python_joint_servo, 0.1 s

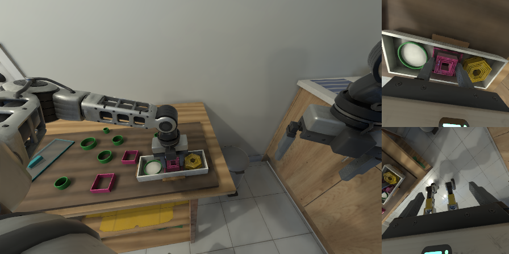R joints 97 40 -82 114 -79 99 -104, 378 -129 1039, 0 0 -100, 0 -100 0, 110. L joints 80 56 -101 117 76 -76 94, 374 219 845, 0 0 -100, 52 -85 0, 52. Torso joints 410. Base. Camera 117 34 1291, 69 30 -66, 40 -92 0
right.servo_j([1.700, 0.700, -1.428, 1.998, -1.385, 1.734, -1.822])
right.gripper.move(0.110)
left.servo_j([1.400, 0.975, -1.761, 2.036, 1.330, -1.321, 1.648])
left.gripper.move(0.052)
torso.move(0.410)
base.move(0.000, 0.000, 0.000)

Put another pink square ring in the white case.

right.servo_j([1.700, 0.701, -1.428, 1.999, -1.385, 1.733, -1.822])
left.servo_j([1.458, 0.989, -1.770, 2.059, 1.373, -1.343, 1.646])
